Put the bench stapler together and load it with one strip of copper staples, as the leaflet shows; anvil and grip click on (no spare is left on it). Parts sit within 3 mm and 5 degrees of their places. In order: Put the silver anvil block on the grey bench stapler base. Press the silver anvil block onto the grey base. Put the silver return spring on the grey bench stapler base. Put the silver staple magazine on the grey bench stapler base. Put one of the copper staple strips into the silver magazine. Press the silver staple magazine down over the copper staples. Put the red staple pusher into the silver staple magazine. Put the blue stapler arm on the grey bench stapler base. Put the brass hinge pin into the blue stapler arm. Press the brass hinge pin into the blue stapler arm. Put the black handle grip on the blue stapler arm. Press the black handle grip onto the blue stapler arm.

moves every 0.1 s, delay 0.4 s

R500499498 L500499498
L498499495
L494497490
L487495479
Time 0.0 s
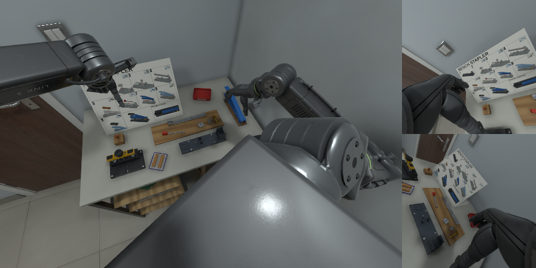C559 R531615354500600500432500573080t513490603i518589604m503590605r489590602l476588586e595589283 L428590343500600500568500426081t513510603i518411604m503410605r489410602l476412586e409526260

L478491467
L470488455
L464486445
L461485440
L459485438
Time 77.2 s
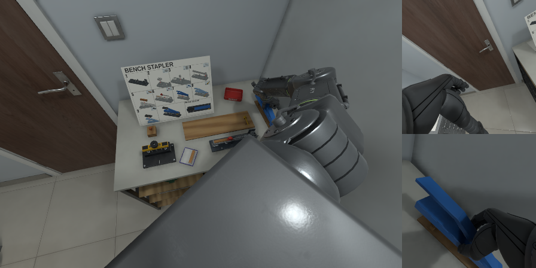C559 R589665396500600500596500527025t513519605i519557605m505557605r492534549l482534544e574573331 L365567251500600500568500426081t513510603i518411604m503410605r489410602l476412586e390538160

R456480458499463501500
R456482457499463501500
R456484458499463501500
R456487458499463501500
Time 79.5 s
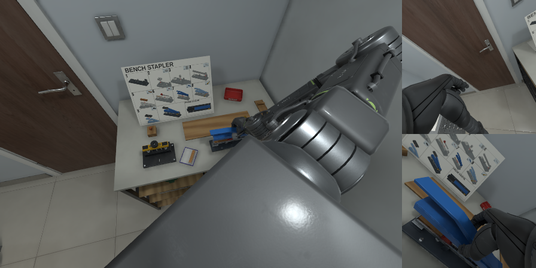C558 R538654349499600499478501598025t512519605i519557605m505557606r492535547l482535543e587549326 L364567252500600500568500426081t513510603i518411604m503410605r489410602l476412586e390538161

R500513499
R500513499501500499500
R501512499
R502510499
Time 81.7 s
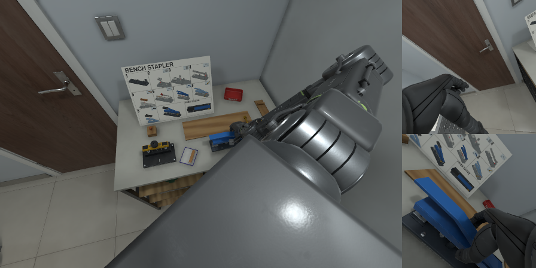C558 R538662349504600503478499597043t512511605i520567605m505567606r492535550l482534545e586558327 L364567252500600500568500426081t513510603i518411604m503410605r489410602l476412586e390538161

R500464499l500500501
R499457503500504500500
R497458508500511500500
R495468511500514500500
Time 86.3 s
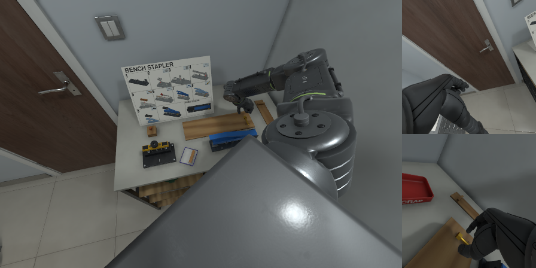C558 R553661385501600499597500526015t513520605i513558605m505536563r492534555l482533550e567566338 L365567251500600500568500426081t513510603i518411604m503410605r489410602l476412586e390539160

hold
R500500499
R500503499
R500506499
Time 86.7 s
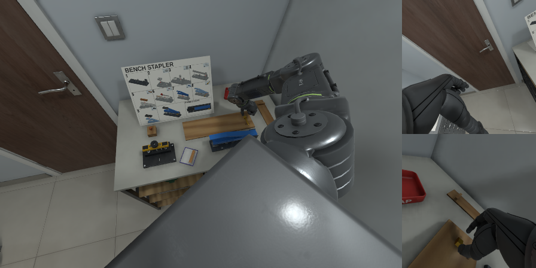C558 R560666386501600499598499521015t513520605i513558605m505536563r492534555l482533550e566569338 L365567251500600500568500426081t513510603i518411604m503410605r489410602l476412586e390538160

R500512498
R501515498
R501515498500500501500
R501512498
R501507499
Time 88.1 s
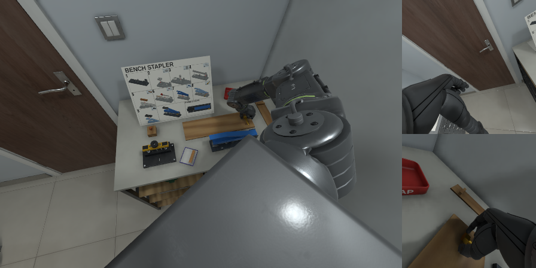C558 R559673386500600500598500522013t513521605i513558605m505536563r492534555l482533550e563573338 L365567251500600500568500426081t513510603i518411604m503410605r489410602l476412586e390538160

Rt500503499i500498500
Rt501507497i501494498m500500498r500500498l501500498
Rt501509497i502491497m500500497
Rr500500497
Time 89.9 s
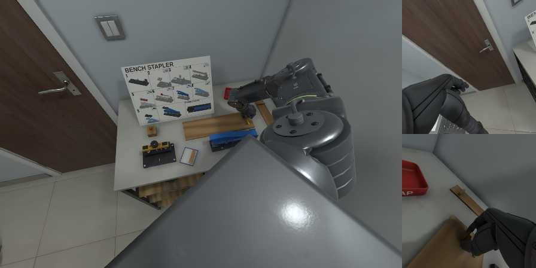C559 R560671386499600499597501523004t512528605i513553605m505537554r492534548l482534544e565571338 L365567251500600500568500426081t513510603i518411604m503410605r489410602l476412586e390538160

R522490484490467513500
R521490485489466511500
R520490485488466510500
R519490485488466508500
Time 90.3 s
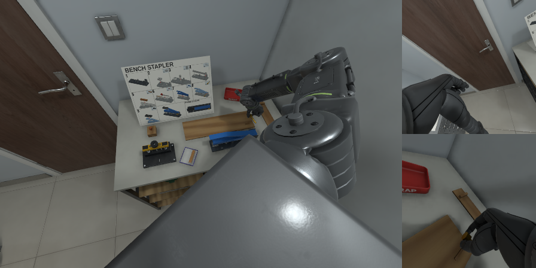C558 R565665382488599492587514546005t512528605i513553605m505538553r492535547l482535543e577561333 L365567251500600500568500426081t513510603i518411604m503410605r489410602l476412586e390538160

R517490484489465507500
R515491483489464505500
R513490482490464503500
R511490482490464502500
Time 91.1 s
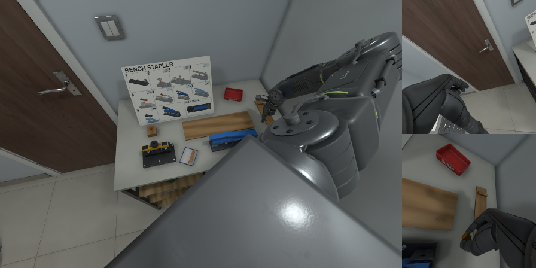C558 R577659371490589456526545585005t512528605i513553605m505538553r492535547l482535543e588550325 L364567252500600500568500426081t513510603i518411604m503410605r489410602l476412586e389538161

R499490476497463499500
R497490476499463499500
R495490475501463499500
R493490475502463500500
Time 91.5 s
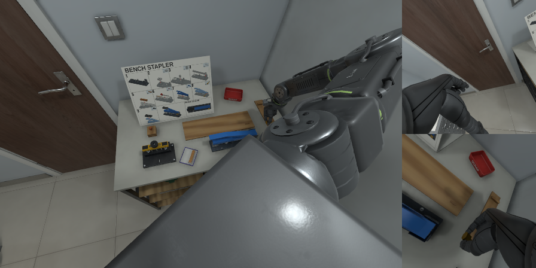C558 R580656364511585448490553584005t512528605i513553605m505538553r492535547l482535543e590547323 L364567252500600500568500426081t513510603i518411604m503410605r489410602l476412586e389538161

R491489474503463502500
R490489474503463503500
R489490473504464505500
R488491473504464506500
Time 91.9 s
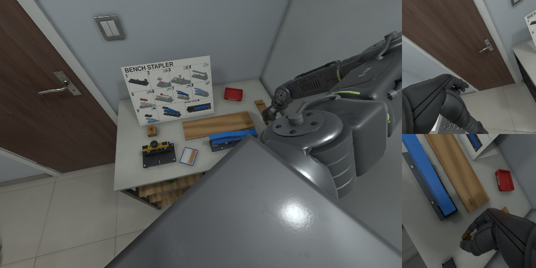C558 R580653357534584457457555572005t512528605i513553605m505538553r492535547l482535543e593543319 L364566252500600500568500426081t513510603i518411604m503410605r489410602l476412586e389538161

R487491473504464507500e508488484
R486491473503464508500
R486491473502465509500
R485492474501465510500
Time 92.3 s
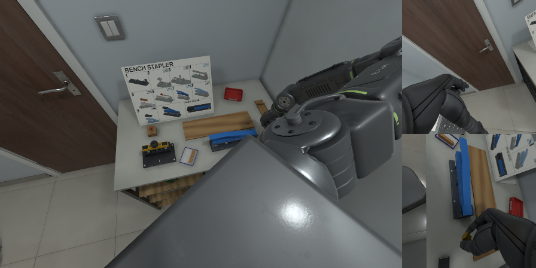C558 R577649349546586478429551549005t512528605i513553605m505538553r492535547l482535543e596538315 L364566252500600500568500426081t513510603i518411604m503410605r489410602l476412586e389538161

R485502476501467510500
R487519479500470510500t502508497r500501500
R490536483500477508500
R494546490500486505500
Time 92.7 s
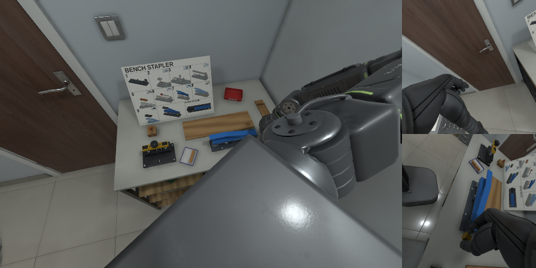C558 R572647342543590500411543517005t512528605i513553605m505538553r492535547l482535543e598534310 L364567252500600500568500426081t513510603i518411604m503410605r489410602l476412586e389538161

R498545496500493502500
R500535499
R501521500
R501510499
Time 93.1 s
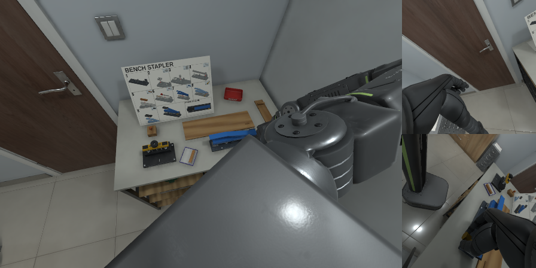C558 R567651335531594514407533485004t513528604i513553605m505538553r492536547l482535543e599538309 L364567252500600500568500426081t513510603i518411604m503410605r489410602l476412586e389538161

hold
hold
hold
hold
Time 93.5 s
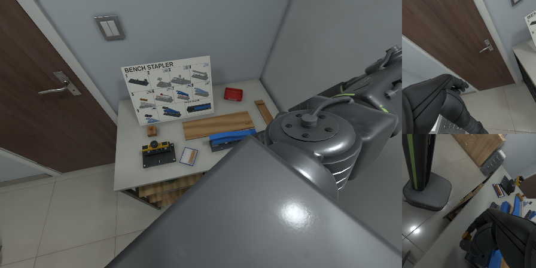C558 R566664334528595515407531479004t514528604i513553605m505538553r492536547l482535543e596547315 L364566252500600500568500426081t513510603i518411604m503410605r489410602l476412586e389538161

R500500501501499500500
R501500502501497500500
R501500502501496500500t500507498
R501500502501496500500
R501500503e498500505
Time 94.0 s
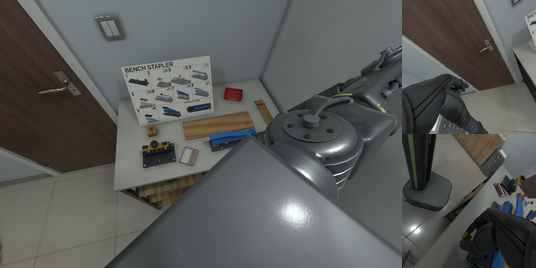C558 R567665334528595516407531479004t514528604i513553605m505538553r492536547l482535543e595548316 L364567252500600500568500426081t513510603i518411604m503410605r489410602l476412586e389538161

R500500504
R499500507
R497499511
R497499513
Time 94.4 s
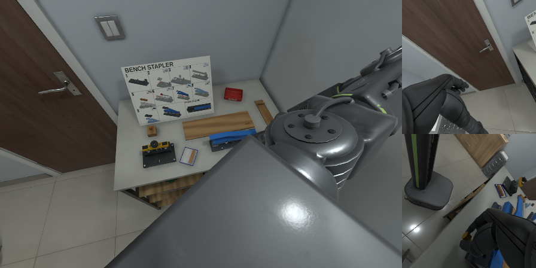C558 R567665335528595518408531476004t513528604i513553605m505538553r492536547l482535543e595548316 L364567252500600500568500426081t513510603i518411604m503410605r489410602l476412586e389538161

R497499514
R497500514
R497500514
R497499511
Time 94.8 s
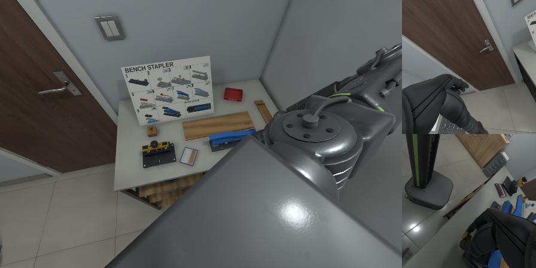C558 R566666337527594518408531475004t513528604i513553605m505538553r492536547l482535543e594549317 L364567252500600500568500426081t513510603i518411604m503410605r489410602l476412586e389538161

R499499508
hold
hold
hold
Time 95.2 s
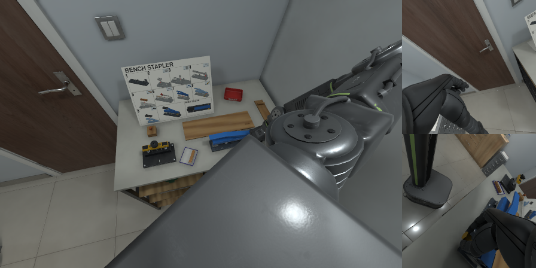C558 R565666342527594518408531475004t513528604i513553605m505538553r492536547l482535543e593550319 L364567252500600500568500426081t513510603i518411604m503410605r489410602l476412586e389538161

hold
Rt500504499i501495498
R500500498t501500500i500499500
Rt500499500i500501500
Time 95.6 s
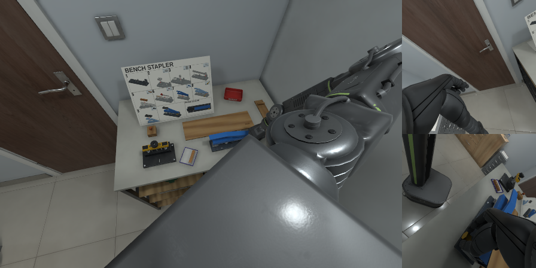C558 R565666344528594518408531475004t513528604i513553605m505538553r492536547l482535543e592550320 L364567252500600500568500426081t513510603i518411604m503410605r489410602l476412586e389538161

Rt500499500i500502500
Rt500498500i500502500
Rt500497500i500503500
R501499499t500495500i500504500m500499503r500500501l500500502
Rm500499506r500498505l500499503
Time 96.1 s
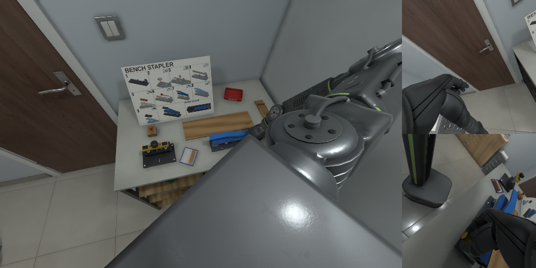C558 R565666344528594518408531475006t514526604i513554605m505538553r492536547l482535543e592550320 L364567252500600500568500426081t513510603i518411604m503410605r489410602l476412586e389538161

Rt500497500m500499506r500499504l500498505
R501499497m500500505
R502499493m500500504r500500502l500500502
R505498490m500500502l501500501
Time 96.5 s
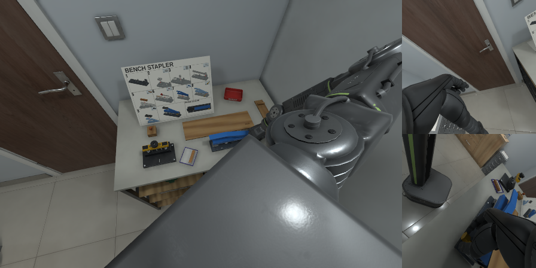C558 R565666344528594518408531475011t513523604i513557605m505537554r492536547l482535543e592550320 L364567252500600500568500426081t513510603i518411604m503410605r489410602l476412586e389538161

R510495489m500500502r500500502l501500501
R512494495r500500502l500500501
R510493505l500500501
R505495513t499499500l500500501
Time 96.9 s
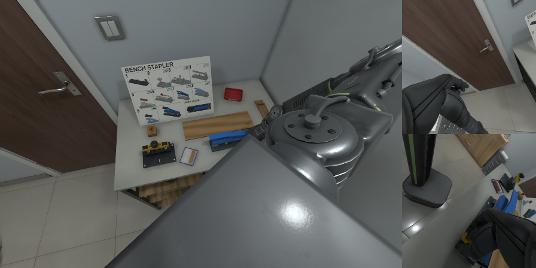C558 R565666344528594518408531475014t513521604i513559605m505536561r492535552l482533548e593550320 L364567252500600500568500426081t513510603i518411604m503410605r489410602l476412586e389538161

R501497515r500500501
R499499512
hold
hold
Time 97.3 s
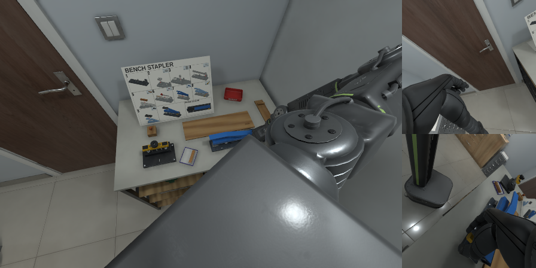C558 R568664342528594518408531475014t513520604i513559605m505536562r492534554l482533549e595548317 L364567252500600500568500426081t513510603i518411604m503410605r489410602l476412586e390538161

hold
R500494500i499500500
R500488500
R500475500
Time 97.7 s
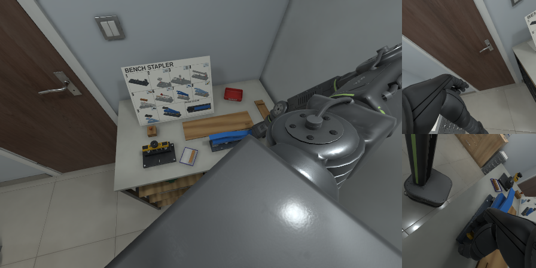C558 R568663346527594518408531475015t512520604i513559605m505536562r492534555l482533550e594549318 L364567252500600500568500426081t513510603i518411604m503410605r489410602l476412586e390538161

R500464500i499499500
R501456500e514474475
R501454499e511473477
R501462499e508478481
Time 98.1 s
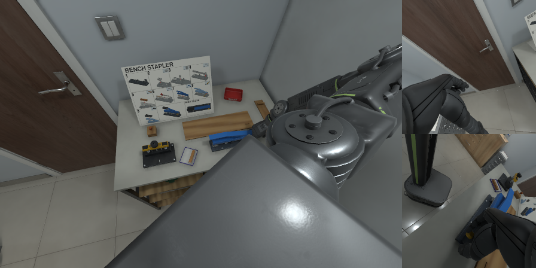C558 R568662346528594518408531475015t512520604i513560605m505536562r492534555l482533550e595548317 L364567252500600500568500426081t513510603i518411604m503410605r489410602l476412586e389538161

R501472499
R501484499
hold
hold
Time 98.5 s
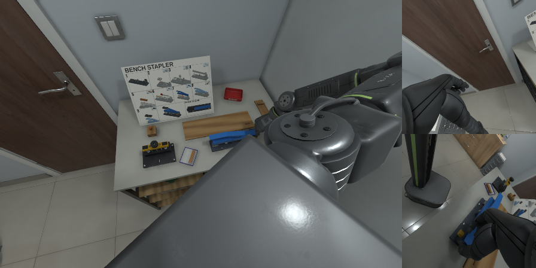C558 R568649347527594518408531476015t512520604i512559605m505536562r492534555l482533550e599541310 L364567252500600500568500426081t513510603i518411604m503410605r489410602l476412586e389538161

hold
hold
B500501497
B498506486
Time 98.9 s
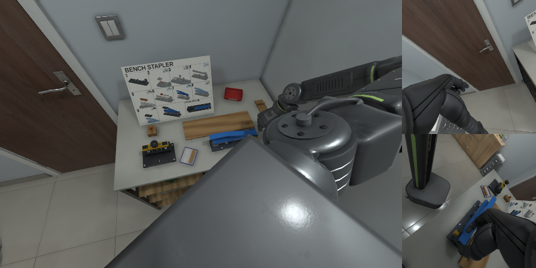C558 R568642347528594518408532475015t512520604i512559605m505536562r492534555l482533550e600537306 L364566252500600500568500426081t513510603i518411604m503410605r489410602l476412586e389538161

B496512472
B495518458
R499498496 B494523446
B493527436
B493529430
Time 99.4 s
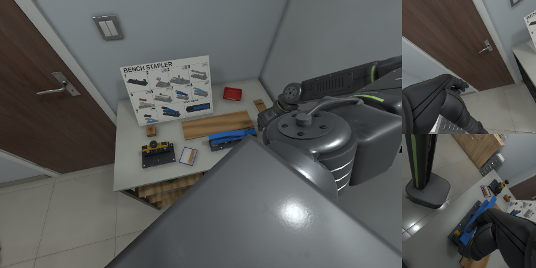C559 R568642346528594518408531475015t512520604i512559605m505536562r492534555l482533550e600536305 L364566252500600500568500426081t513510603i518411604m503410605r489410602l476412586e389538160

B493531428
B493531428
B493529431
B494526437
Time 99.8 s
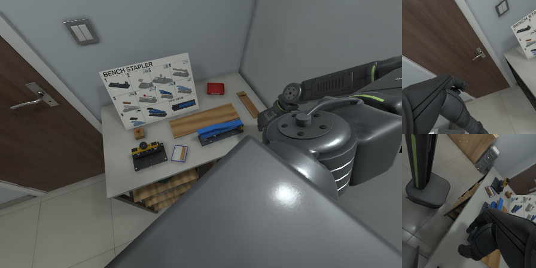C558 R568642346527594518408531475015t512520604i512559605m505536562r492534555l482533550e601536301 L364566251500600500568500426081t513510603i518411604m503410605r489410602l476412586e387538162

B494522447
B495517459
B497511473
B499505487
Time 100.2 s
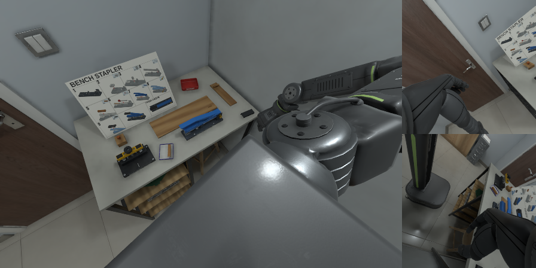C558 R568642347528594518408531475015t512520604i512559605m505536562r492534555l482533550e600537306 L364566252500600500568500426081t513510603i518411604m503410605r489410602l476412586e389538161

hold
hold
hold
hold
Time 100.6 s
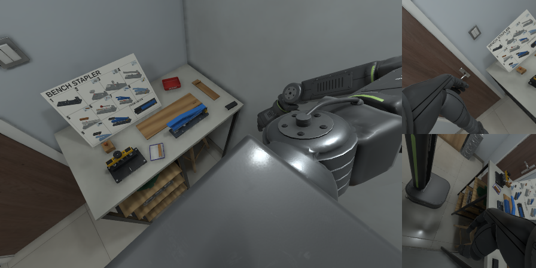C558 R568642347528594518408532476015t512520604i512559605m505536562r492534555l482533550e600537307 L364566252500600500568500426081t513510603i518411604m503410605r489410602l476412586e390538162

hold
hold
hold
hold
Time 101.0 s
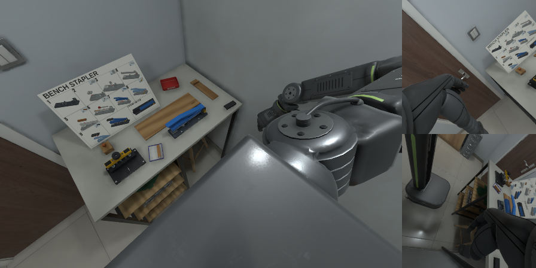C559 R568642346527594518408531475015t512520604i512559605m505536562r492534555l482533550e600537305 L364566252500600500568500426081t513510603i518411604m503410605r489410602l476412586e389538160

hold
R501504499e500504500 L501503499e500504500
R500511499e500512500 L501511499e500512500
R500520499e500521500 L500521498e500521500
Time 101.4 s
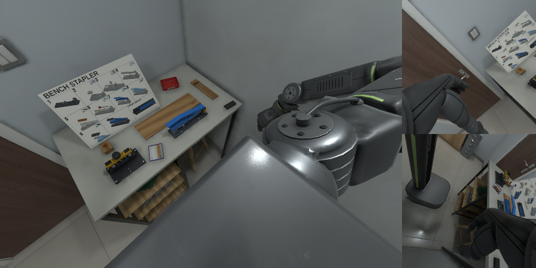C558 R568642347528594518408532475015t512520604i512559605m505536562r492534555l482533550e600537306 L364566252500600500568500426081t513510603i518411604m503410605r489410602l476412586e390538161

R500526499e500526501 L500527499e500526500
R500527499e500527501 L500527499e500526500
R500522499e500523499 L501522499e500523500
R501513499 L501513499e500515500
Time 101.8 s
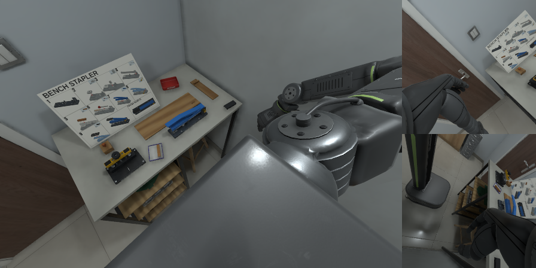C558 R568642347528594518408531475015t512520604i512559605m505536562r492534555l482533550e600537306 L364566252500600500568500426081t513510603i518411604m503410605r489410602l476412586e389538161

R501505499
hold
hold
R495500502500502501500t500497500i500503500
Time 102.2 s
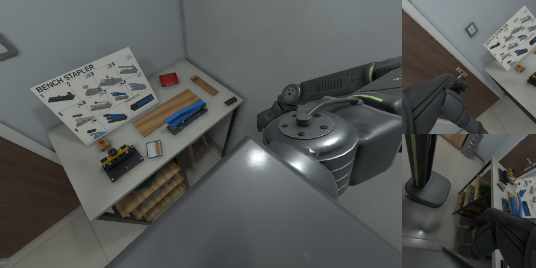C558 R568643347528594518408531475015t512520604i512559605m505536562r492534555l482533550e600538306 L364567252500600500568500426081t513510603i518411604m503410605r489410602l476412586e389539161

R488499505499505501500t500492500i500508500
R476498511499510502500t500487500i500512500
R465498518498515503500
R452497527498522505500
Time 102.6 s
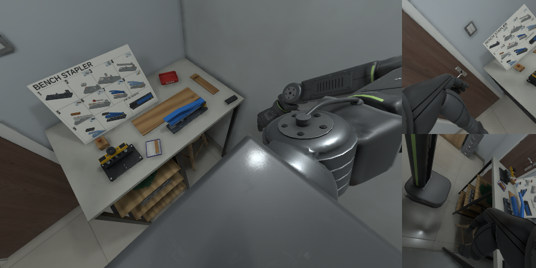C558 R568642347528594518408531475015t512520604i512559605m505536562r492534555l482533550e600536306 L364566252500600500568500426081t513510603i518411604m503410605r489410602l476412586e389538161

R443497535497527507500 L500500499
R442499543498531509500
R446501550499533510500
R456504556500535510500
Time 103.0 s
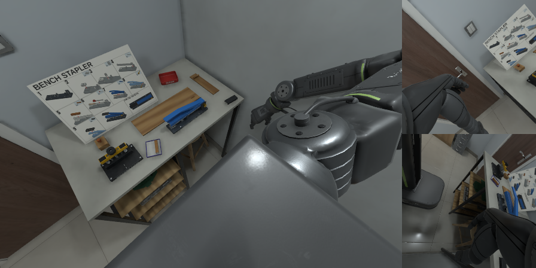C558 R560641351527595513405529487033t512508604i512571606m505536562r492534555l482533550e598538310 L364566252500600500568500426081t513510603i518411604m503410605r489410602l476412586e389538161

R468507562501536510500
R483511568502535510500
R495515572503535510500
R507517574504534509500
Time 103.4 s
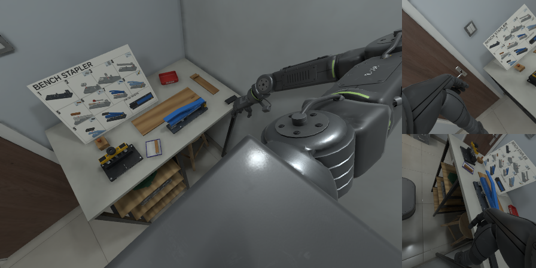C558 R541642365521598502404520520035t512506604i512572605m505536562r492534555l482533550e592544320 L364566252500600500568500426081t513510603i518411604m503410605r489410602l476412586e390538161

R514519572504532508500
R518522563504527506500
R517523551504521505500
R513522533504514502500
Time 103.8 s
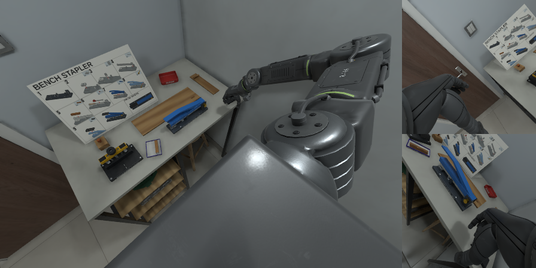C558 R535645385511599496416511552035t512506604i512572605m505536562r492534555l482533550e584552329 L365566252500600500568500426081t513510603i518411604m503410605r489410602l476412586e390538161

R509519518503508501500
R505512508
hold
hold
